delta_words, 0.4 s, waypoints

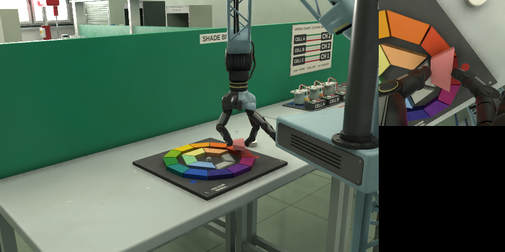R 158 437 1282, 1 100 0, 100 -1 -7, 35, tips 0 -31 176, 30 125 157, 0 27 179, -30 125 157. Base. Camera 496, -1 29 96, 100 3 0

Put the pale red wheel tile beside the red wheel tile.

R left 38 down 10 near 33 ccw 14 close 15t500506499i500501500m500488496r500501500 B500500500
